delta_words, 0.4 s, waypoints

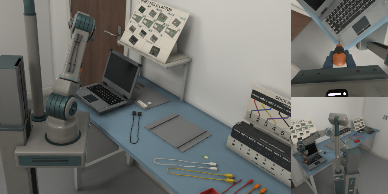R -333 799 1822, 5 100 0, 11 0 -99, 31. Base. Camera 1013, 4 48 87, 100 -8 0

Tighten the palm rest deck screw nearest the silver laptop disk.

R right 3 near 3 tipnear 1 ccw 53 close 10 B500500501
